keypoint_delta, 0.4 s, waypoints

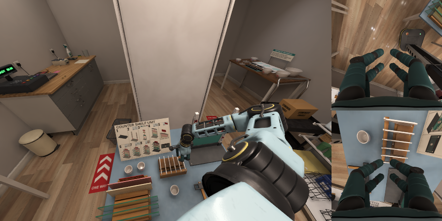R 98 663 345, -6 100 -4, -29 2 96, 13, tips 19 -15 131, 19 14 131, -19 15 131, -19 -14 131. L -481 403 -288, 0 100 0, 76 0 65, 12, tips 19 15 131, 19 -14 131, -19 -14 131, -19 14 131. Base. Head -40 40. Camera 1628, 0 64 77, 100 0 0

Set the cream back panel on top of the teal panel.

R346524444501501506501498515t500501500i500500500m500500500r500500500 L499500500504501503498501497t500500500i500500500m500500500r500500500
